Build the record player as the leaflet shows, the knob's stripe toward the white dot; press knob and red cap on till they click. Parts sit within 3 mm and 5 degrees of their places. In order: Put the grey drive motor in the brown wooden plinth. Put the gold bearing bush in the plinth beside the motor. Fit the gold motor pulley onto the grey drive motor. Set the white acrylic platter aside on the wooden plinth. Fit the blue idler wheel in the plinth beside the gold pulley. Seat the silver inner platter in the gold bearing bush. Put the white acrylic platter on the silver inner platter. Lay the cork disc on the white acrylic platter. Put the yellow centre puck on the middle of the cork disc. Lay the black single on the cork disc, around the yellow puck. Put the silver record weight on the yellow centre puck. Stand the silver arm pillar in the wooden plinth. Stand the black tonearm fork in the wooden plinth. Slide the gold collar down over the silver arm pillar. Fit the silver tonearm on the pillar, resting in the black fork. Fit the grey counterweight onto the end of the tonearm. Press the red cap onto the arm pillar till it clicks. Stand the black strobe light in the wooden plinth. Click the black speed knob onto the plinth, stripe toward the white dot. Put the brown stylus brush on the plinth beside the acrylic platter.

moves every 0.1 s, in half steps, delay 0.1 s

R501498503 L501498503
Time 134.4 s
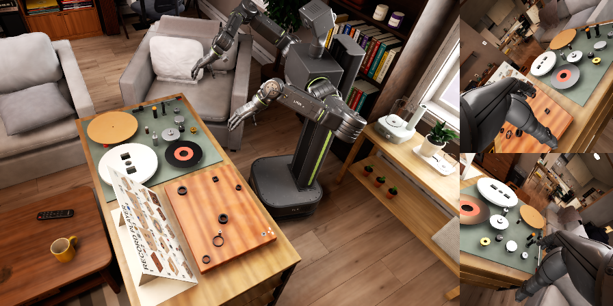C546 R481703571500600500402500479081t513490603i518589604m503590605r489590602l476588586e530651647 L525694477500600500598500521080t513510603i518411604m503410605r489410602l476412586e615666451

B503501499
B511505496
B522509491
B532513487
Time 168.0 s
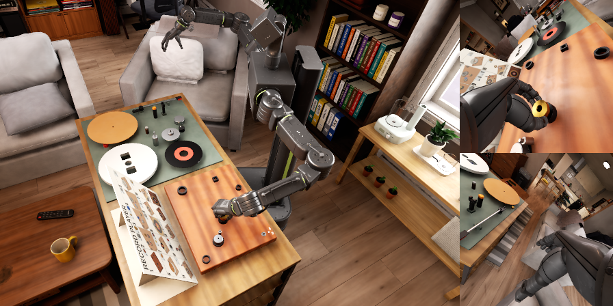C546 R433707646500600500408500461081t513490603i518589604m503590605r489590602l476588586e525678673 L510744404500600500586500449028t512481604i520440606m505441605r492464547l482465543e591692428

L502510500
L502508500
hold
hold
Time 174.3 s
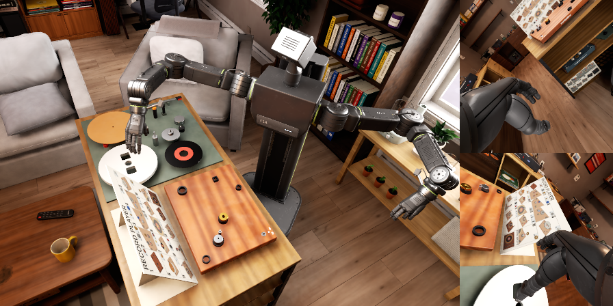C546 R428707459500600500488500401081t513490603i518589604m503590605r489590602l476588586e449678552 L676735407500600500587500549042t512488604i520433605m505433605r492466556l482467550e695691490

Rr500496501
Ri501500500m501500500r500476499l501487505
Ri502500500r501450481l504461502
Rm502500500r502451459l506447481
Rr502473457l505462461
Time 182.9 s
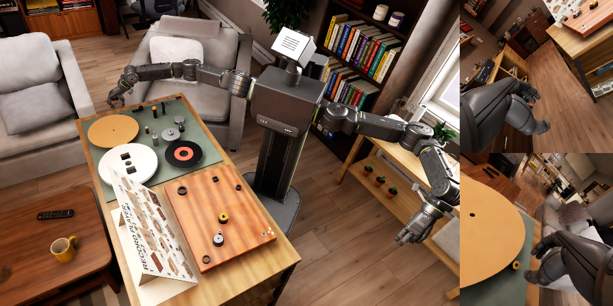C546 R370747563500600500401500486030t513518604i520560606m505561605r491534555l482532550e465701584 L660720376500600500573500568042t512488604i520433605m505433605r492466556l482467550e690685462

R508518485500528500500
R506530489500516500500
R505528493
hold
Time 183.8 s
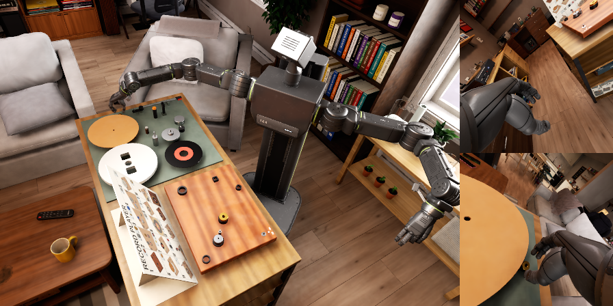C546 R371752560500600500400500502030t513518604i520560606m505561605r491534555l482532550e465701585 L660720376500600500573500568042t512488604i520433605m505433605r492466556l482467550e690685462

R500540500
R500538500
R501528501
hold
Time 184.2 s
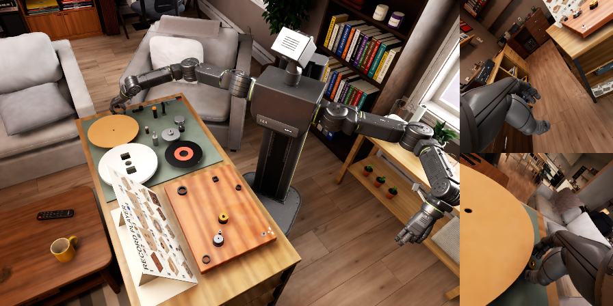C546 R371758560500600500400500502030t513518604i520560606m505561605r491534555l482532550e464701584 L660720376500600500573500568042t512488604i520433605m505433605r492466556l482467550e690685462

hold
Rt500503500i500496500m500497500
Rt500505500i500494500m500495500
Ri500494500m500495500
Rt500504500i500493500m500495500
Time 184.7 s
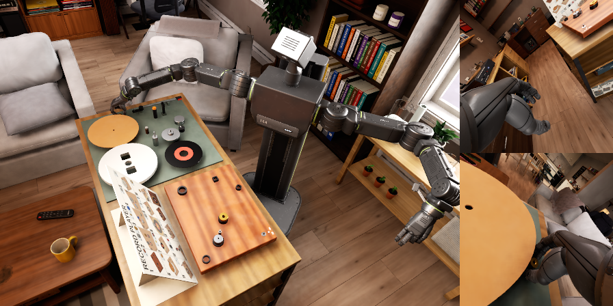C546 R371759560500600500400500502027t513519604i520559606m505559605r491534555l482532550e464701583 L660721376500600500573500568042t512488604i520433605m505433605r492466556l482467550e690685462

Rt500504500i500493500m500495500
Rt500504500i500493499m500495500
Rt500504500m500495500
Rt500502499m500499499
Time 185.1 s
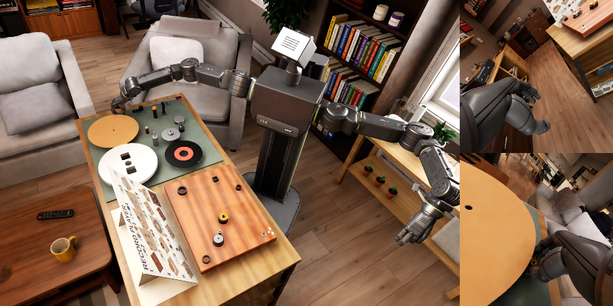C546 R371759560500600500400500502014t513525605i520551606m505552605r491534555l482532550e464701583 L660721376500600500573500568042t512488604i520433605m505433605r492466556l482467550e690685462

Rt500507498i499495499m500498499r500500499l500501499
Rt501511497i499494498m500496498r500500497l500500498
Rt501512497i499493498l501500498
Rt502512497i499492498m499494498l501500498
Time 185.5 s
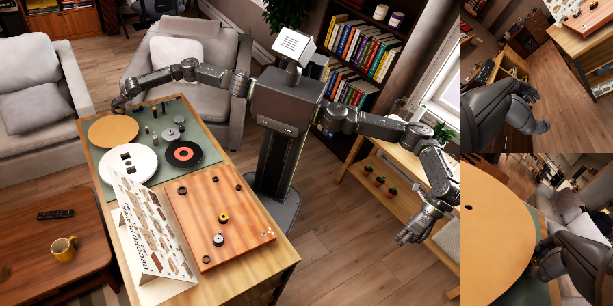C546 R371759560500600500400500502013t512525604i520550606m505551605r491534555l482533550e464701583 L660721376500600500573500568042t512488604i520433605m505433605r492466556l482467550e690685462

Rr500500498l501500498
Rr500500498l500500498
Ri498493497r500500498l500500498
hold
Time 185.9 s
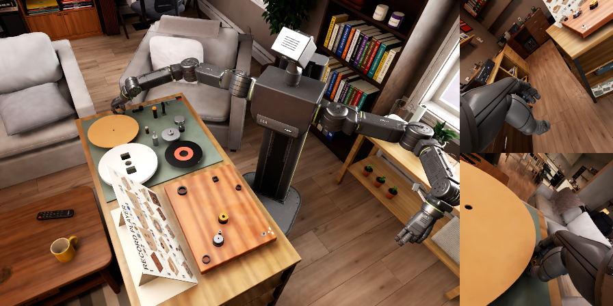C546 R371759560500600500400500502011t513526604i521549606m505550605r492534551l482533546e464701583 L660721376500600500573500568042t512488604i520433605m505433605r492466556l482467550e690685462

Rr500501498l500501498
R500488500t501510497i499494498m500496498r500501498
R501464499t501508497m501497498
R509436489r500501499l500501499e511502512
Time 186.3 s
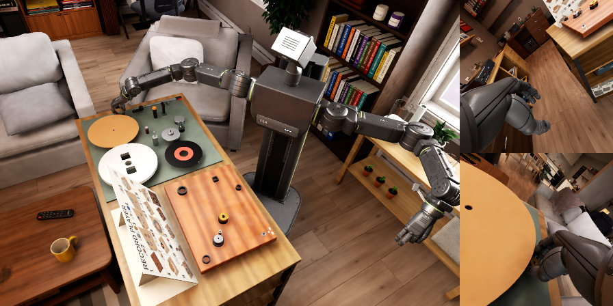C546 R371758560500600500400500502011t513526604i520549606m505550605r492534549l482534544e464701583 L660721376500600500573500568042t512488604i520433605m505433605r492466556l482467550e690685462

R524410470m500497499r500501499e516504518
R537410455500496500500t502509498
R543430447500486500500t502511497m500496498r500501499
R551456437500474500500t502512497i498493498m500495498
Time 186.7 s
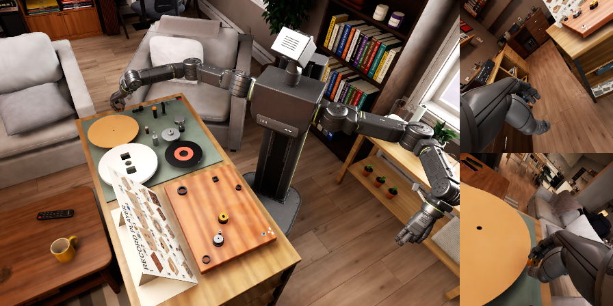C546 R374747556500600500400500501011t512526604i521549606m505550605r492535548l482535543e466701586 L660720376500600500573500568042t512488604i520433605m505433605r492466556l482467550e690685462

R561476422500464500500
R572488407499460499500
R581492393499458499500l500501499e514508512
R587494387499458499500e508508506
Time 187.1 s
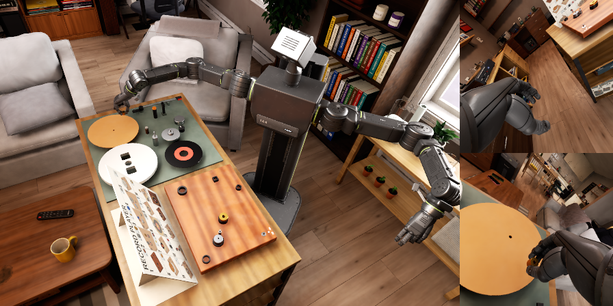C546 R384741542500600501402500482011t513526604i520549606m505550605r492536547l482535543e469701589 L660720376500600500573500568042t512488604i520433605m505433605r492466556l482467550e690685462

R588494383499458499500e500502500
R590496382499460499500e495500494
R591496381499460499500
R591494381499460499500
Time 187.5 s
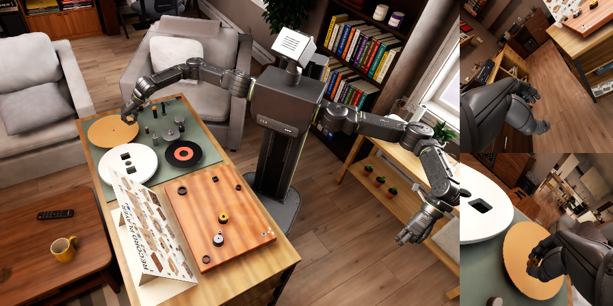C546 R398741523499600501408500461011t513526604i520549606m505550605r492536547l481536543e470702589 L660721376500600500573500568042t512488604i520433605m505433605r492466556l482467550e690685462

R593496382499458499500
R593496382499458499500
R591496383499458499500e466482463
R591496383499460499500e460480450
